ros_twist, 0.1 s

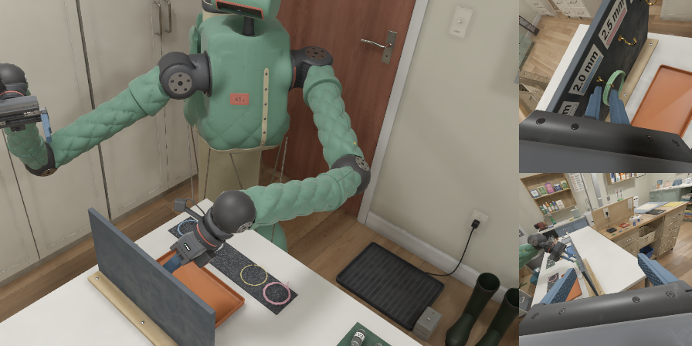R 584 -662 1183, 95 18 -24, 17 -98 -3, 110. L 865 -381 1006, -1 -69 -72, -67 54 -51, 16. Camera 1564 -424 1799, -76 25 -60, 26 96 8

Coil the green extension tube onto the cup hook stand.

right_twist: {linear: {x: 0.000, y: 0.000, z: 0.000}, angular: {x: 0.00, y: 0.00, z: 0.00}}
right_gripper: {position: 0.110}
left_twist: {linear: {x: -0.010, y: -0.004, z: -0.016}, angular: {x: 0.00, y: 0.00, z: 0.00}}
left_gripper: {position: 0.016}
